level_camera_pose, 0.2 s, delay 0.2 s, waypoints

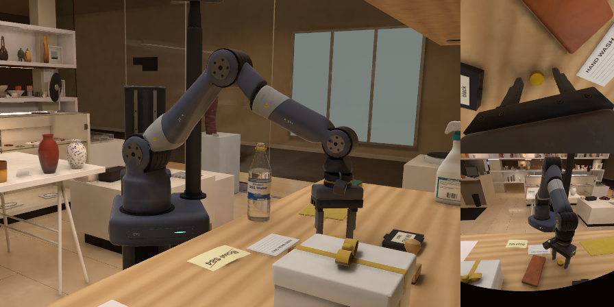R 254 347 994, 0 100 0, -99 0 -11, 63. Camera 1276, 0 15 99, 100 -2 0
R564587498500600500401500489063

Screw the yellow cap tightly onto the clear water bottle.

R564588499
